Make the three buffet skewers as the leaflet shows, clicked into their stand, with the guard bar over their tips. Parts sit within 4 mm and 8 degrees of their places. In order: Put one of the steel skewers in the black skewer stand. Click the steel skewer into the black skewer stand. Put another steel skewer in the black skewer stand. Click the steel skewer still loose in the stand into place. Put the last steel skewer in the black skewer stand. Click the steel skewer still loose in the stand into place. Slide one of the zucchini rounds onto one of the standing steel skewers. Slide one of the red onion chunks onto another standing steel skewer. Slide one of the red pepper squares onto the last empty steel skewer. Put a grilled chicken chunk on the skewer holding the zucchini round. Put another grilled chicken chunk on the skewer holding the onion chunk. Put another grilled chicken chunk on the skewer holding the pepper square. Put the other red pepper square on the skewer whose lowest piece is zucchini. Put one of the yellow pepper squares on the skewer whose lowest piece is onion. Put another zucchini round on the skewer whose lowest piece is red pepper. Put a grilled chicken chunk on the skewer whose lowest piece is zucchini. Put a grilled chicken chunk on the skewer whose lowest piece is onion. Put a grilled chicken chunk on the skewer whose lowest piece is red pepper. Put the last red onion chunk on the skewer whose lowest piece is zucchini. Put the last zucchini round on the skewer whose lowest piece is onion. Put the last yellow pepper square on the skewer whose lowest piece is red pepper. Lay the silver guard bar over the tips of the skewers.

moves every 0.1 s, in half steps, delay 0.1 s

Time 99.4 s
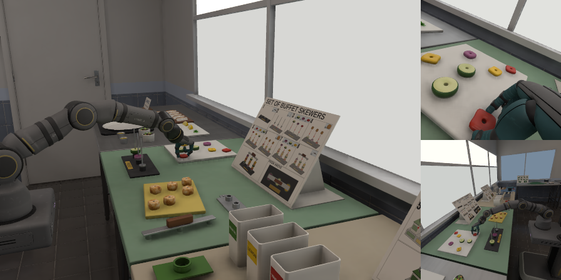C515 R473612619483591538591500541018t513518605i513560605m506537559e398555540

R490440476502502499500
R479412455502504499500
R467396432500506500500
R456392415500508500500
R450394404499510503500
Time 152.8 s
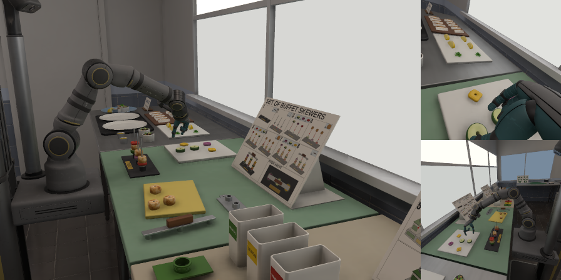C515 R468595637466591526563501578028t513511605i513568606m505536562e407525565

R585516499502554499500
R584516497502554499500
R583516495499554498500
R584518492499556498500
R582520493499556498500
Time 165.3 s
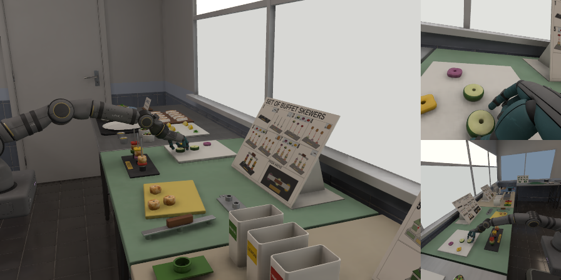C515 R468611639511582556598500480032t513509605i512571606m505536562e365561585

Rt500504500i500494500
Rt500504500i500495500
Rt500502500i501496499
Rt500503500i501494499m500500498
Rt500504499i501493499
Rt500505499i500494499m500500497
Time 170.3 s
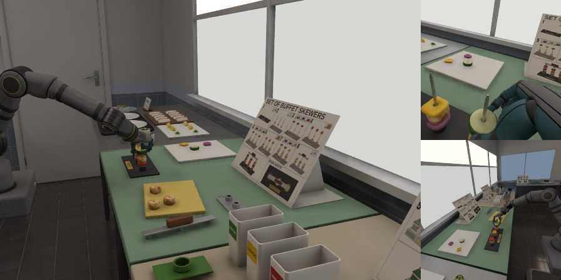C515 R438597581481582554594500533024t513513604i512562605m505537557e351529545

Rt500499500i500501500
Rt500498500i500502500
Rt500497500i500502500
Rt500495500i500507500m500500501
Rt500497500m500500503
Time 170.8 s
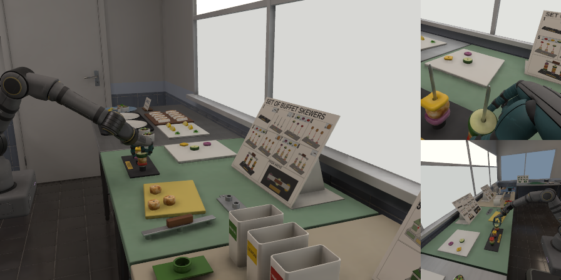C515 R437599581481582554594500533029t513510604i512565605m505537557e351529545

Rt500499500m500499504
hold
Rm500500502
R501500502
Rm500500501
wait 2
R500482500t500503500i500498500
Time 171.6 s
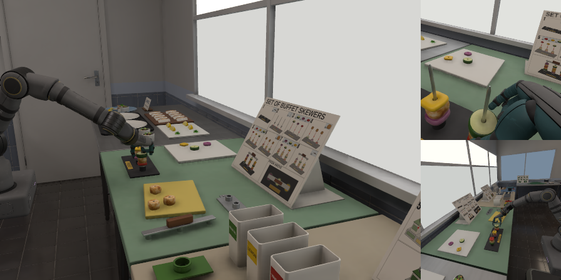C515 R438600581481582554595500533033t513508604i512571605m505536562e352529545

R499464498500502500500
R503440485499512498500t500505500i501496500m500500498
R506428468497524499500t500503500m499500500
R512436442494536501500t500504500i500496500m500500499
R517452421492544502500t500501500i500499500m500500501
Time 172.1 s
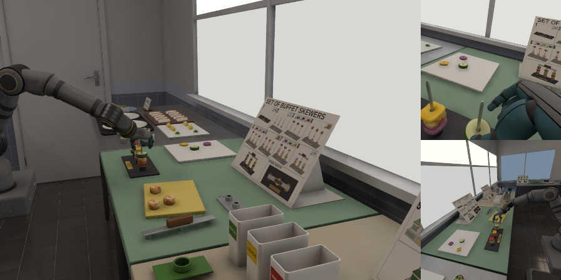C515 R438592579485582555596500527027t513512604i513567605m505536561e348527546

R523476405492550502500
R524494399492552502500t500499500
R525508397492552502500
R525518397492552502500
R525526397490552503500
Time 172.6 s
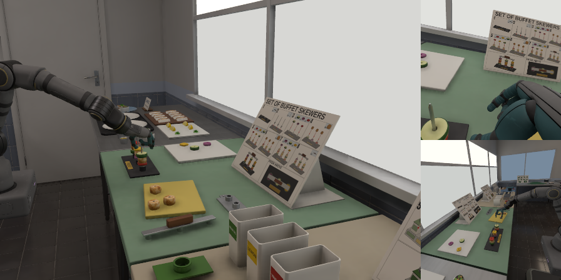C515 R443588562501585553600502495026t513513604i513566605m505536562e343524546

R525530397489552501500
R526532398489552501500
R526534398491554500500
R525536401492554502500
R526538403490554503500
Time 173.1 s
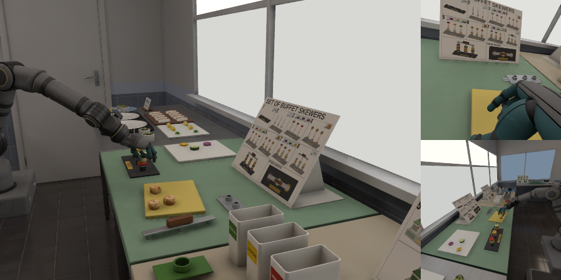C515 R448594542516588545593502463026t513512604i513566605m505536562e344524546

R525540406489552501500
R524540411489548501500
R518540427493538499500
R514538445496526500500
R509528466
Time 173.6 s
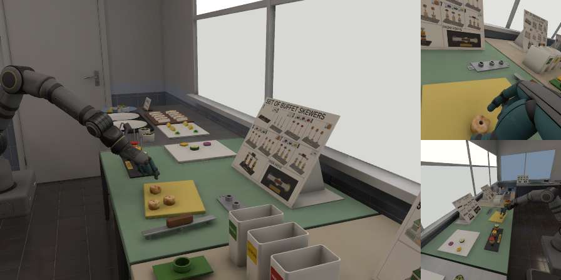C515 R452601525527590534577501436026t513512604i513566605m505536562e350528549

hold
hold
hold
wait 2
R505510504498498501500
R508522507
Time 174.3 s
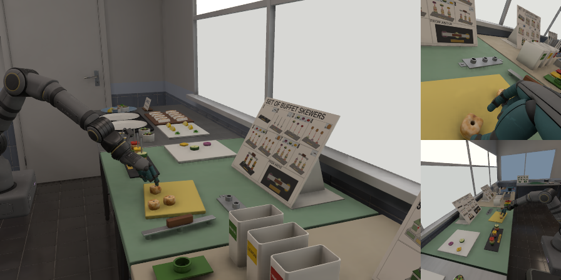C515 R453604522529590532574500433026t513512604i513566605m505536562e352530548

R513532511
R513536511
R511532512
R509526509t500503500i500497500
R505516506t500508500i500495500
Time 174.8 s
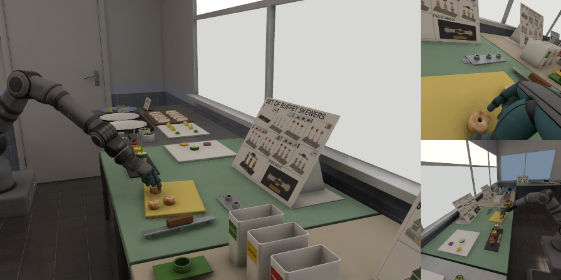C515 R455609524528591532575500434026t513512604i513566605m505536562e355532548

R504510503t500505500i500495500
Rt500504500i500495500
Rt500504500i500495500
Ri500495500
R501500502t500500499i500498500
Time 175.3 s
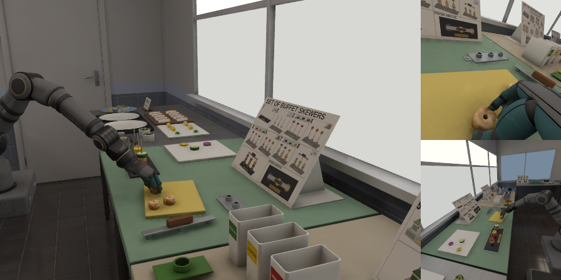C515 R456612525528591532575500434016t513519605i513559606m505536562e356533548

Rt500503499i500495499m500500499
Rm500500498
R500498500t500505500m500500497
R500484500
R499464503500498500500m500500498
R495430516500490500500m500500498
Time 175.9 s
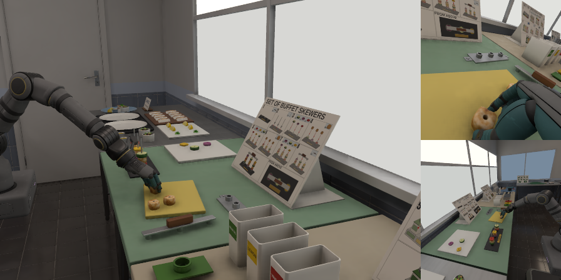C515 R456611525528591532575500434015t513519605i513558605m505536559e356533548

R490402532500478500500
R481386559500468500500
R472386585500460500500
R463400607500456500500
R460414622500454500500
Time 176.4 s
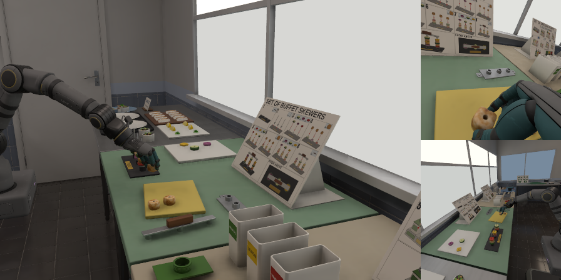C515 R453593534523591535584500446015t513519605i513558605m505536558e349527550

R456428631500452500500
R455440639501452502500
R453448644501452502500
R451456645501452502500
R452462647500452500500
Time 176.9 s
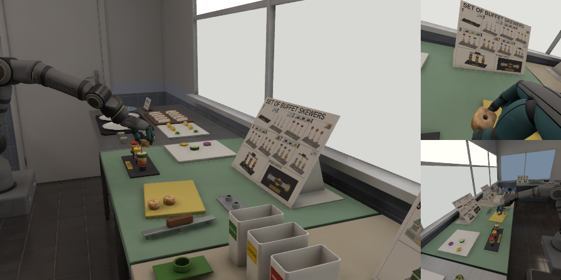C515 R444581559511591540596500473015t513519605i513558605m505536558e338521552

R451468648500452500500
R451472648501452502500
R451474648501452502500
R451478649501452502500
R451484649500452500500
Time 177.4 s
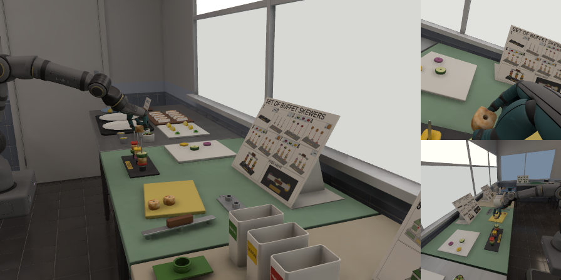C515 R435575586498591542600500504015t513519605i513558605m505536558e333519555

R452496647500454500500
R455510639500456500500
R464524609503468501500
R475532574
R488526538
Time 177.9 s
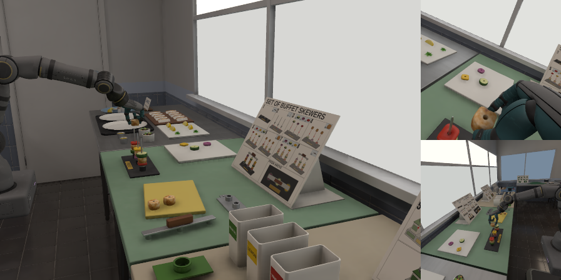C515 R426576611487591540595500531015t513519605i513558605m505536558e335520559

hold
R498506505
R500502500500500500500
hold
hold
hold
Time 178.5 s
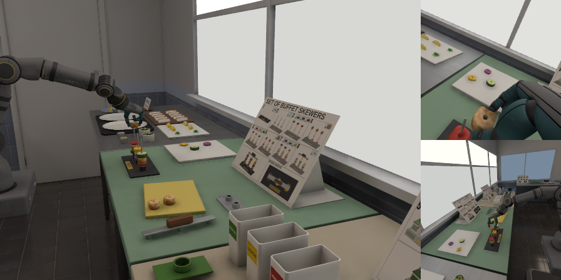C515 R425579615486591540595500533015t513519605i513558605m505536558e336520560

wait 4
R498500510
R494500523
R491502534
R490504537
R492506529
R496506518
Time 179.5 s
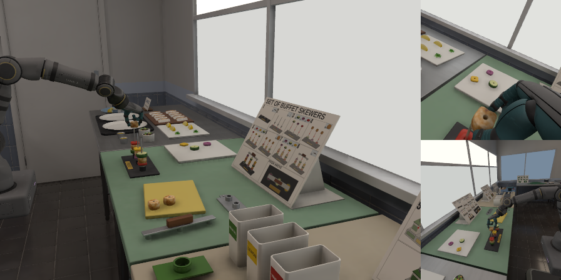C515 R424579619486591540595500533015t513519605i513558605m505536558e336520561

R497510508
R499516503
R500528500
R500540500
R500558500
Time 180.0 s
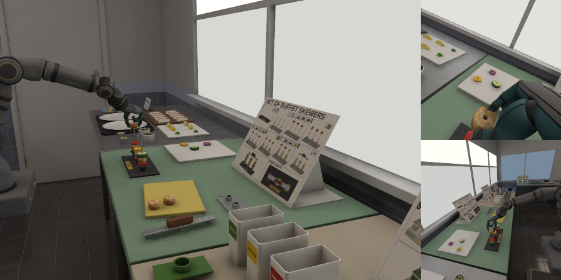C515 R423581621486591540595500533015t513519605i513558605m505536558e336521561

R500570500
R502568499
R501556497t500503499i501497499
R501536497t500501500i500499500
Rt500499500i500501500
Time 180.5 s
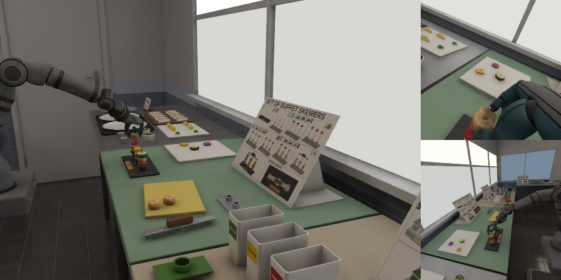C515 R423592621486591540595500533015t513519605i513558605m505536558e340522561

Rt500499500i500501500
R500502500t500498500i500502500
Rt500497500i500503500
R500500500t500495500i500506500m500500501
Rt500495500i500506500m500500503
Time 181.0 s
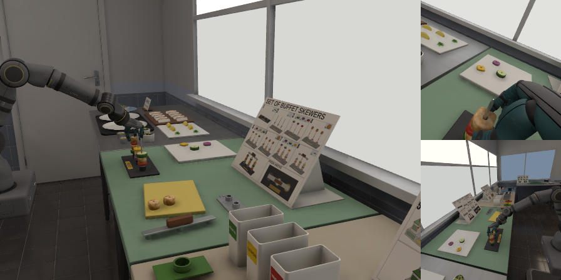C515 R423595621486591540595500533019t513517605i513561605m505536558e341523561

Ri500504500m500500504
hold
R502496499m500500502
R502484499
R503468494
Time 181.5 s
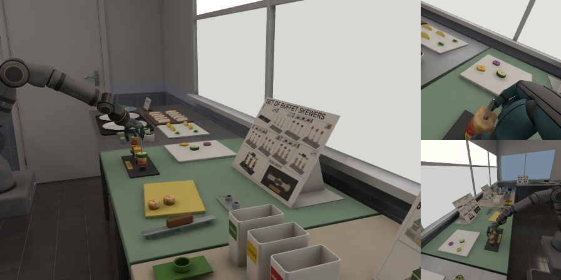C515 R423595621486591540595500533026t512512605i513566605m505536562e341523561

R509456473500502500500
R518450443500508500500
R530458406500516500500t500501500
R542470377500524500500
R547484356500530500500
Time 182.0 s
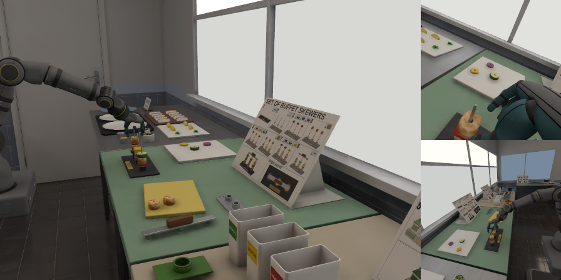C515 R425588615487591540595500530026t512512605i513566605m505536562e338521560

R549494348500534500500
R549500344500536500500
R551504343500536500500
R551508343500536500500
R551512343498536501500
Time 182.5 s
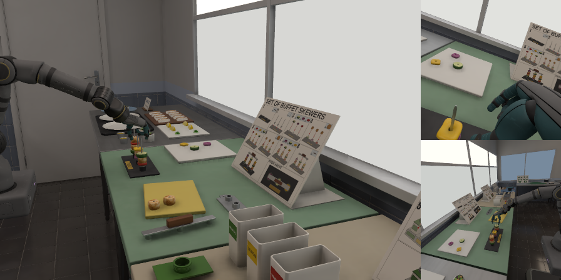C515 R434586588496590542600500509026t513513605i513566605m505536562e337520555

R549514344498536501500
R549516344498536501500
R549516344500536500500
R551516343499536498500
R550516345499536498500
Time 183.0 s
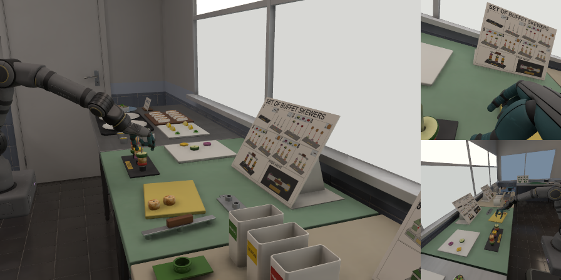C515 R444589559505591542599500487026t513513605i513566605m505536562e342523550

R552516344499536498500
R551520347500536500500
R553522346500538500500
R554526348500538500500
R555530350499536498500
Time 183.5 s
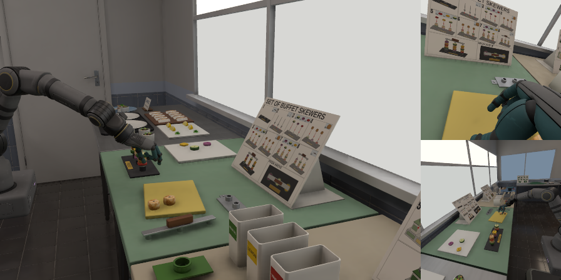C515 R454592530515591540593500464026t513513605i513566605m505536562e351529544

R556540356499534498500
R555548368499532498500
R548552401499524498500
R537550438
R525536469
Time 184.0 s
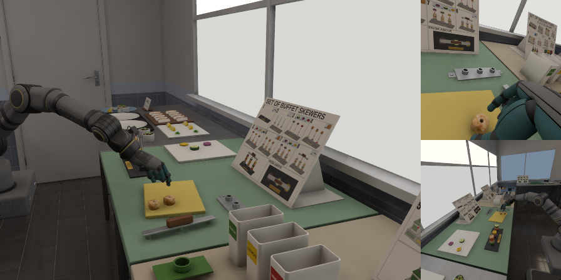C515 R464599504523591536584501445026t513513605i513566605m505536562e362542536

R514522488
hold
hold
hold
hold
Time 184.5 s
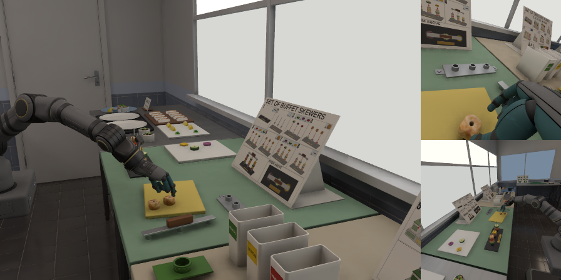C515 R467604500524591535582500443026t513513605i513566605m505536562e365548533

hold
hold
R499498503
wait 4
R503510505
R506522511
R509532513501500502500
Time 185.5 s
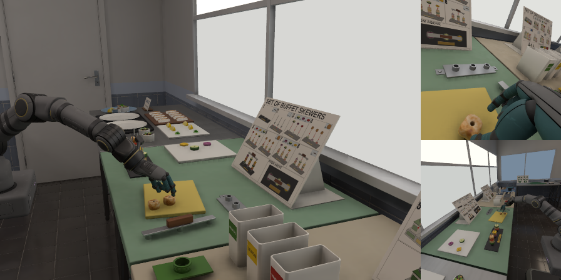C515 R467604500525591535582500443026t513513605i513566605m505536562e365548534

R510536515
R509534513
R508528511t500503500i500497500
R506518508t500505500i500495500
Rt500505500i500494500
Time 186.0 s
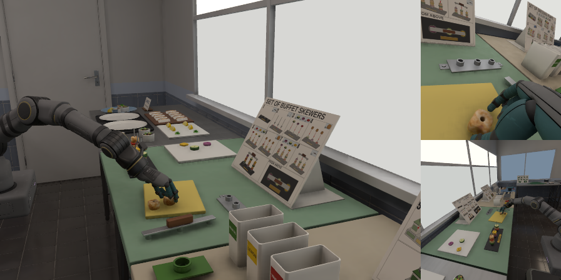C515 R469610503524591535582501443025t513513605i513566606m505536562e367550534

R501506502t500505500i500494500
Rt500505500i500494500
Rt500501500i500498500
Rt500504499i500495499m500500499
Rm500500498
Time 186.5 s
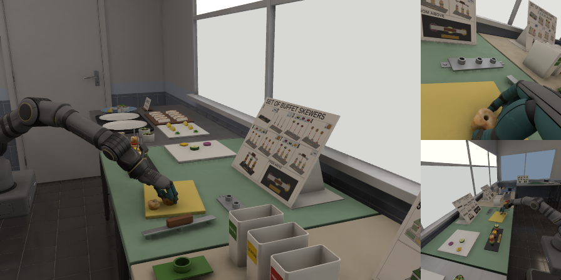C515 R469612503524591535582500443016t513519605i513559606m505536562e367551534

Rt500506499i500494499m500500497
R500496500i501495499
R499484503m500500498
R497468508m500500498
R488446533500492500500e484462526
R476430562500484500500e472440533
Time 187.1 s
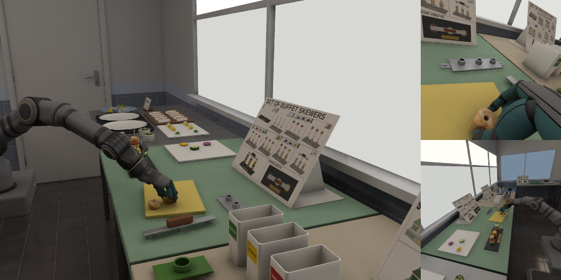C515 R469610504524591535582500443015t513520605i513558605m505536558e367550534

R465420593500472500500
R454422612500466500500
R450428625500460500500
R449436632500458500500
R447440636500456500500
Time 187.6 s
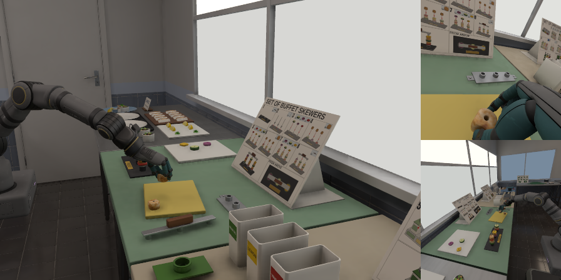C515 R463597519519591538590500456015t513520605i513558605m505536557e360538541

R446444639501456502500
R446446639501456502500
R447448640499456503500
R447450640499456503500
R445452641501456502500
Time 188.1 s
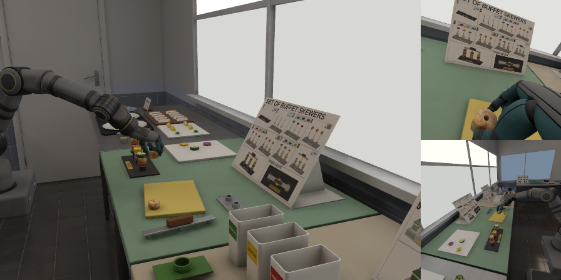C515 R453587544508591542598500482015t513520605i513558605m505536557e349527546

R445454641501456502500
R445456641500456500500
R445460641500456500500
R445466641500458500500
R446478639501460502500
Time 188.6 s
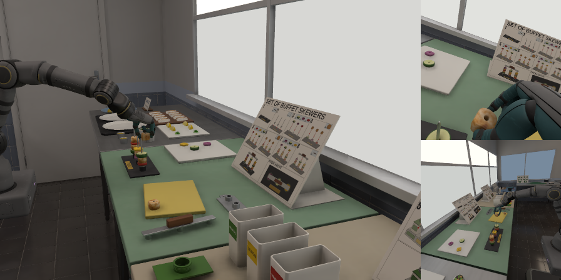C515 R443578571496591542600500510015t513520605i513558605m505536557e342523551

R449492632501462502500
R459508603501472502500
R471520569
R484520538
hold
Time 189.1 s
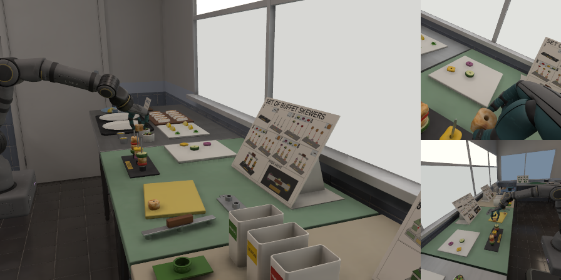C515 R433577593486591540595501531015t513520605i513558605m505536557e339521555

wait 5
R502500499
hold
R501500497
R501500497
hold
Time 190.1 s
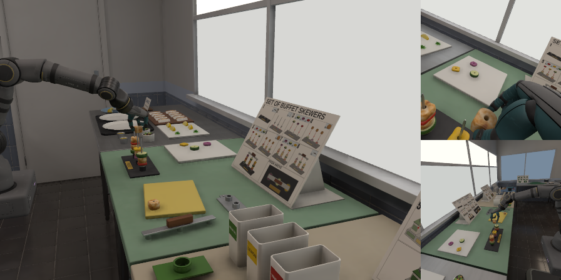C515 R433579595486591540595501532015t513520605i513558605m505536557e339521555

hold
Rt501505499i500495499
hold
R501500502
R498500513
R492500524
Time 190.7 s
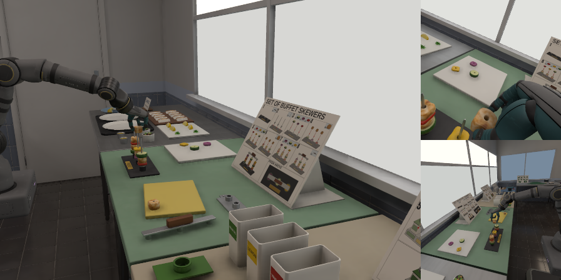C515 R433579595486591540595501532015t513520605i512558605m505536557e339521555

R488500533
R484502535
R488504529
R492506520
R497510511
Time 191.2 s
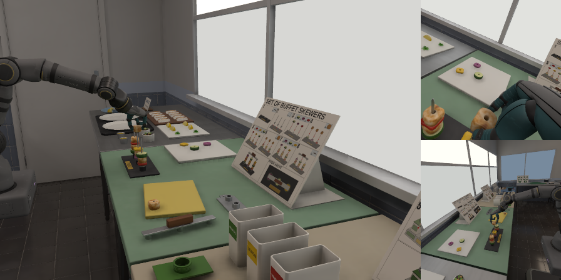C515 R431579601486591540595501532015t513520605i512558605m505536557e338521556

R499516503
R500528500
R502542499
R502562499
R502576499
